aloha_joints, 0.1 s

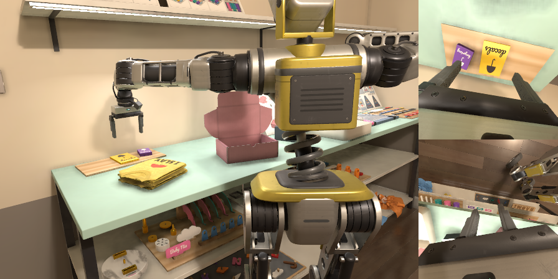R joints 120 67 -105 128 107 -93 -4, 329 -249 247, 0 0 -100, -90 44 0, 41. L joints 100 79 -110 59 95 -76 22, 404 645 134, 9 7 -99, -67 74 -1, 110. Torso joints 438. Base. Camera -764 200 387, 97 8 -24, 7 -100 -4
[1.742, 1.375, -1.921, 1.025, 1.661, -1.327, 0.375, 1.00, 2.093, 1.168, -1.831, 2.237, 1.862, -1.621, -0.062, 0.37, 0.438, 0.000, 0.000, 0.000]

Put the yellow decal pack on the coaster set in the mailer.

[1.608, 1.248, -1.913, 0.747, 1.780, -1.274, 0.231, 1.00, 2.093, 1.167, -1.831, 2.237, 1.863, -1.621, -0.062, 0.37, 0.438, 0.000, 0.000, 0.000]
